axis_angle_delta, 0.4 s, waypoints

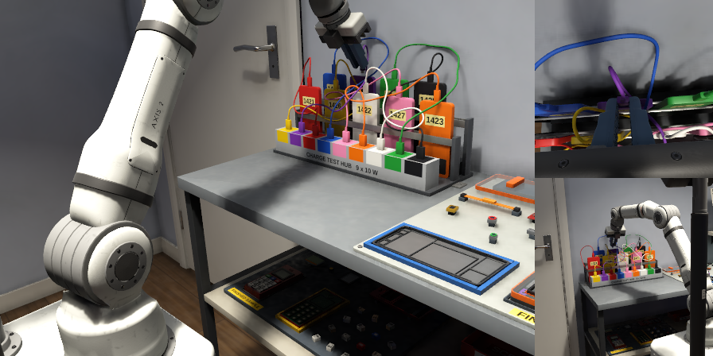R 769 88 1001, 57 -5 -82, -8 -100 0, 11. Base. Camera -181 -621 1152, 63 70 -34, 72 -69 -7

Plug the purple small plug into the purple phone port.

position: -0.1 0.0 -1.0; gripper: 0.0
base: 0.0 0.0 0.0
